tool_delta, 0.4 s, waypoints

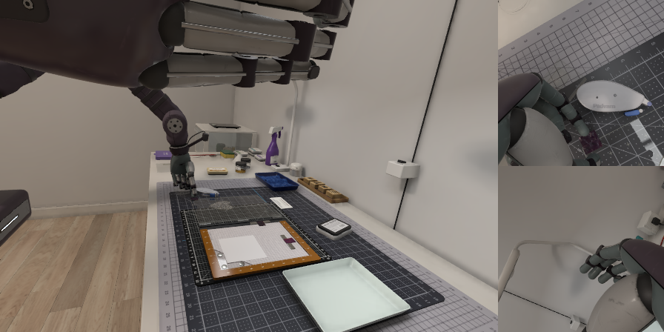R -19 -71 195, 45 -14 89, 89 10 -43, 114, tips 15 -24 137, 21 109 141, 4 109 141, -13 110 136, -28 111 118. L -167 338 792, 38 82 -43, 28 -54 -79, 11, tips 15 -23 139, 15 -62 141, 7 -35 80, -9 -32 70, -22 -32 63. Camera 366, 2 27 96, 100 -8 0

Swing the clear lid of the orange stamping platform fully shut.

R500500500 L502506494493500498499t500500501i500501500m500500501r500500500l500500500
